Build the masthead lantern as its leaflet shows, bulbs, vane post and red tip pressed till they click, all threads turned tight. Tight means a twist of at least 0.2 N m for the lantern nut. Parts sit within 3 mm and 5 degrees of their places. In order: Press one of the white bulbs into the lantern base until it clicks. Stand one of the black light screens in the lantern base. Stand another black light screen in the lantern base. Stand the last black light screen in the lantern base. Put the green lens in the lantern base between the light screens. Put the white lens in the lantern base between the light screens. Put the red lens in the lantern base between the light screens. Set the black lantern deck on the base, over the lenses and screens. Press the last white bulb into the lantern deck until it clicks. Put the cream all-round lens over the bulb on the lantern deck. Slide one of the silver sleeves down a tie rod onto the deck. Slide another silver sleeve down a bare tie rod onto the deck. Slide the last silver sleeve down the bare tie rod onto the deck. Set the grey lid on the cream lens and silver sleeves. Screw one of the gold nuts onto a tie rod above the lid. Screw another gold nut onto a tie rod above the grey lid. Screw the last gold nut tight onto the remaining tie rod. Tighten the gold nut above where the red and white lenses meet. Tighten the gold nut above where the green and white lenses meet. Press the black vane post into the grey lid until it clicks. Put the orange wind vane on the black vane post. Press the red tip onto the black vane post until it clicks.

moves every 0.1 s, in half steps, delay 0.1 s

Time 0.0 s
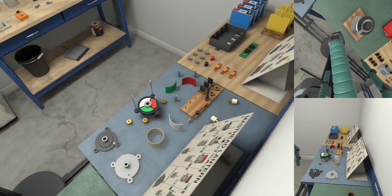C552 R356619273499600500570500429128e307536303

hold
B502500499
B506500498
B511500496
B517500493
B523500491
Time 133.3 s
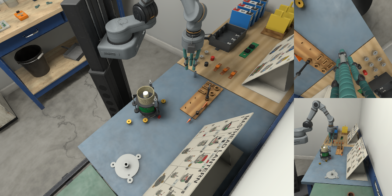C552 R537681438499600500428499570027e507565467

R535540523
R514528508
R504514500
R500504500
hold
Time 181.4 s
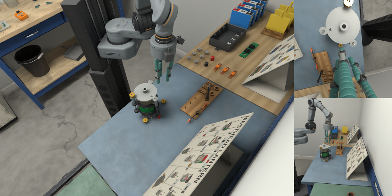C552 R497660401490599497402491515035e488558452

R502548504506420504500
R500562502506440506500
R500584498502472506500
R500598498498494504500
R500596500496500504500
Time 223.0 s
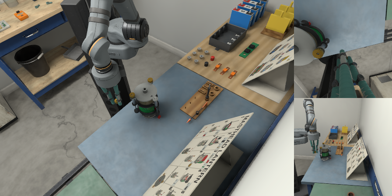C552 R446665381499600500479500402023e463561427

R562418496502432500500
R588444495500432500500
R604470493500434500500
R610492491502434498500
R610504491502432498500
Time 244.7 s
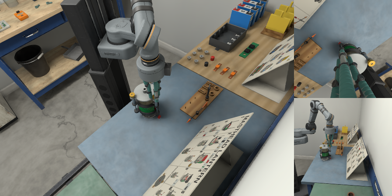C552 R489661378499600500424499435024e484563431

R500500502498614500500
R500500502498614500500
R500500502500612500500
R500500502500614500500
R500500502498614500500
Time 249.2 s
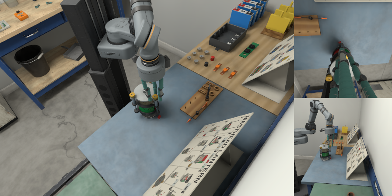C552 R489661378499600500503500400035e482562430

R500500500500386502500
R500500500502386500500
R500500500502402500465
R500500500500482500500
R500500500500566500500
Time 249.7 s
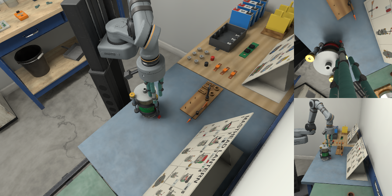C552 R489661378499600500587501450034e480561429

R502500500500606500500
R500500502500614500500
R500500502498614500500
R500500502498612500500
R500500502500612498500
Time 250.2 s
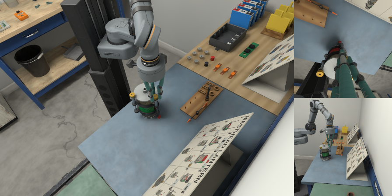C552 R489661378499600500519500402023e482562430

R500500502500612498500
R500500502500614500500
R500500502500614500500
R500500502498612500500
R500500502498612500500
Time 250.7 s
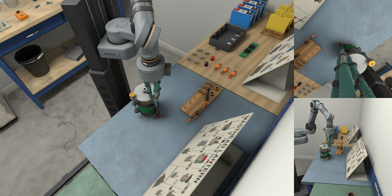C552 R489661378499600500424499435022e484563431

R500500502498612500500
R500500502500612500500
R500500502498614500500
R500500502498614500500
R500500502498612498500
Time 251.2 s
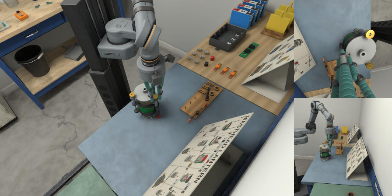C552 R489661378499600500406499534022e485565431

R500500502498612498500
R500500502500614500500
R500500502500616500500
R500500502500616500500
R500500502500608500500
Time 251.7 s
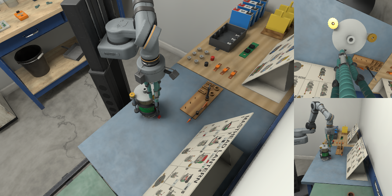C552 R489661378499600500482500598023e486566432

R500500502500570500500
R500500502500530500500
hold
hold
R500500502500546500500
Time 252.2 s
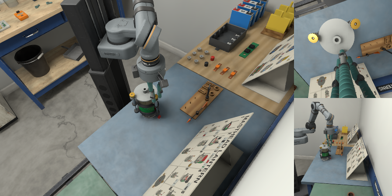C552 R489661378499600500535500594023e486567432

R500500502500592500500e504512504
R500500502500610500500
R500500502500616500500
R500500502500620498500
R500500502498614500500
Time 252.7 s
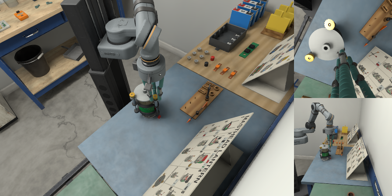C552 R489661378499600500589501546024e486569433

R500498502500570500500
hold
hold
R500498502500506500500
hold
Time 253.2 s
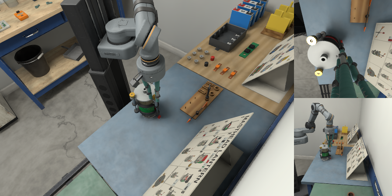C552 R489661378499600500600501496023e487570433

hold
R500498502500504500512
hold
R500498502500504500500
hold
R500500500500494500500
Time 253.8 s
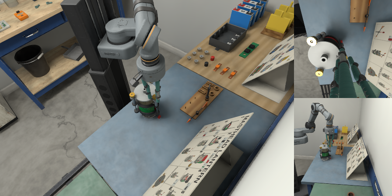C552 R489661378499600500600501494035e487569433

R500494500500456500500
R498486500500416500500
R498480504500398500500
R498480506500394500500
R498482510500394502500
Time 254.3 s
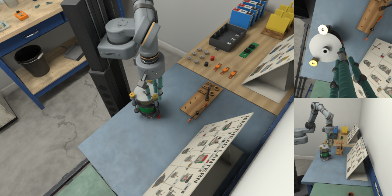C552 R489658378499600500590501545035e486568434

R498484516500394502500
R495484528502394500500
R491486538502394500500
R489492540502394500500
R491496540502394500500
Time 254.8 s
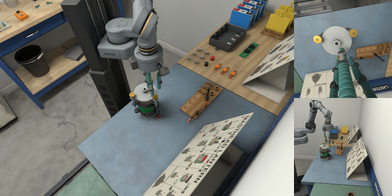C552 R487654384499600500511500599035e485563440

R493498538500394500500
R491500538500394502500
R491502542502394502500
R491506542502394502500
R491510534502394500500
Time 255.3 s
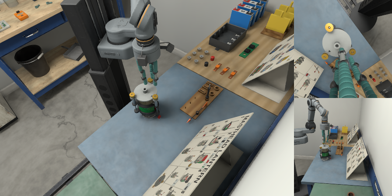C552 R485654395499600499422500563035e484559450

R493514528502394500500
R495514518502394502500
R498514512502394502500
R500514508502394500500
R500516506502394500500
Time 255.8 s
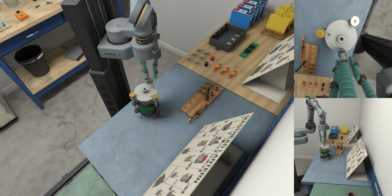C552 R484657402499600500405499469035e483557455

R498516502500394500500
R500516502500402500465
R500510502500438500500e506504498
Re506504500
R500500502500498502500
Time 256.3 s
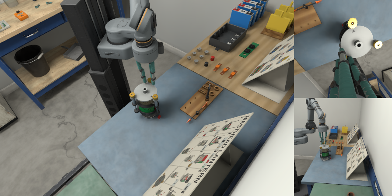C552 R484661403500600500462500407030e483557454

hold
hold
hold
hold
hold
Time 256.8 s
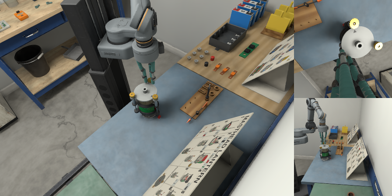C552 R484661403499600500463500407024e483558454

hold
R498498500500544500500
R498498500500586500500
R498498500500602500500
R498498500498604500500
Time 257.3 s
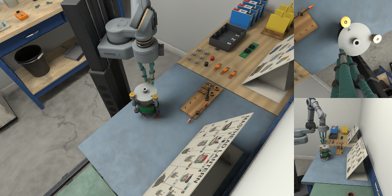C552 R484661403499600500437499423023e484558454

R498498500498604500500
R498498500498604500500
R498498500498604500500
R498498500498606498500
R498498500498606500500
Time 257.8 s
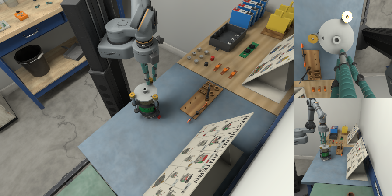C552 R484661403499600500400499508023e484558454

R498498500498604500500
R498498500498604500500
R498498500498604500500
R500498500500606500500
R498500500500606500500
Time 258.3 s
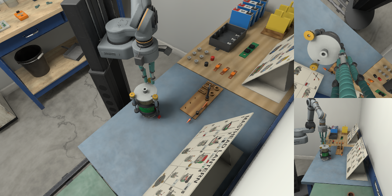C552 R484661403499600500450500586023e484559454

R498500500500604500500
R498500500500598500500
R498500500500564500500
hold
hold
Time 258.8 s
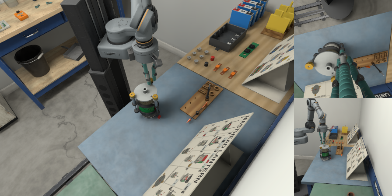C552 R484661403499600501530500595023e484559454

hold
R498498500500502500512
hold
hold
hold
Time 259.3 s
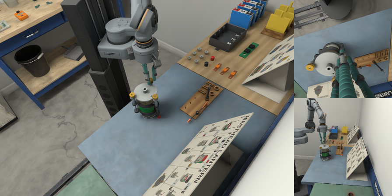C552 R484661403499600501532500595026e484559454

hold
hold
R502496500500478500500
R500490500500436500500
R498482498500408500500
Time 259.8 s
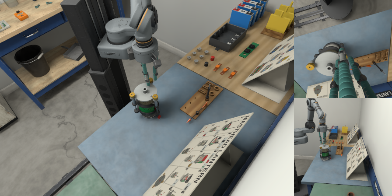C552 R484661403499600500527500596035e484559454

R494478496500400500500
R492478492500398500500
R488482488500396500500
R483486481502398502500
R477488475502398502500
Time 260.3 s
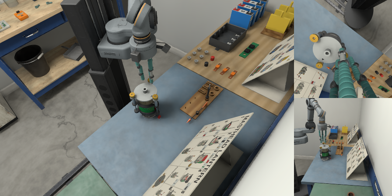C552 R482655401499600500439500579035e483558455

R473490469502398500500
R469496467500398500500
R467500467500398500500
R467500467502398500500
R467502465502396500500
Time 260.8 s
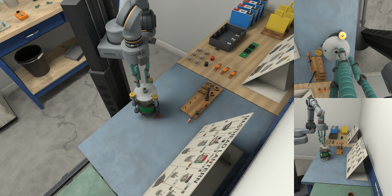C552 R474653394499600500400499496035e480558448

R467504465500396500500
R471506469500398500500
R475512475500400500500e489508472
R481516481500398500500
R488514488500396502500
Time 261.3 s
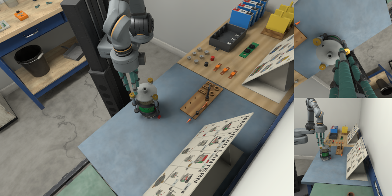C552 R466655385500600501446500416035e475559438

R492512494500398502500
R494514494500398500500
R496516496500398500500
R498518498500398500500
R500514500500422500465
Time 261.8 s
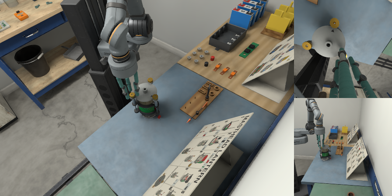C552 R463659383499600501539501408035e473560435

R500506500500462500500
hold
hold
hold
hold
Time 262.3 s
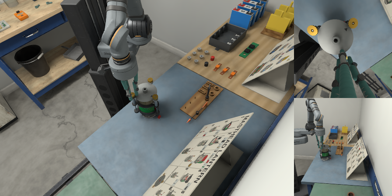C552 R464661383499600501569501428024e472560434

hold
hold
hold
hold
R498500500500546500500
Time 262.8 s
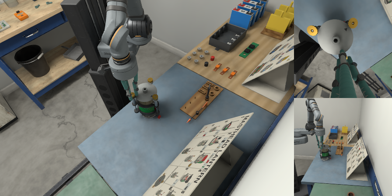C552 R464661383499600500569501428023e472559434

R498500500498590500500
R498500500498606500500
R498500500500608500500
R498500500500610500500
R498500500498608500500
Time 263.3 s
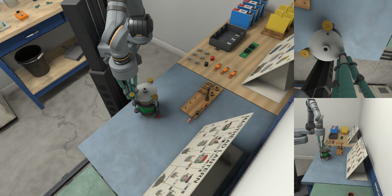C552 R464661383499600500503500400023e473560434

R498500500498608500500
R498500500498608500500
R498500500498608500500
R498500500498608500500
R498500500498610500500
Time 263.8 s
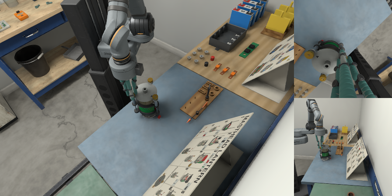C552 R464661383499600500417499445023e474561434

R498500500498610500500
R498500500498610500500
R498500500498608500500
R498500500498608500500
R498500500498610500500
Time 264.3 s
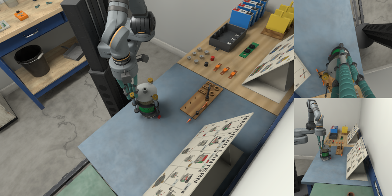C552 R464661383499600501409499542023e475562434

R498500500498610500500
R498500500498610500500
R498498500498610500500
R498498500498610500500
R498498500498610500500
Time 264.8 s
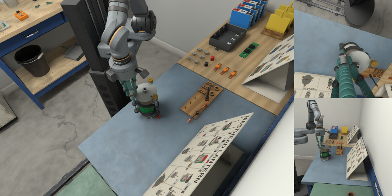C552 R464661383499600500488499599023e475563435

R498498500500604500500
R498498500500566500500
hold
hold
hold
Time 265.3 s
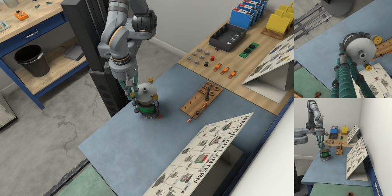C552 R464661383500600500553500585023e475564435

R498498500500502502512
hold
hold
hold
hold
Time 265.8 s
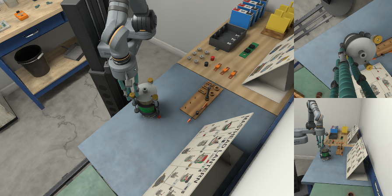C552 R463661383499600500554500584035e475563435

hold
R502490500
R502472502
R518458505
R548454509
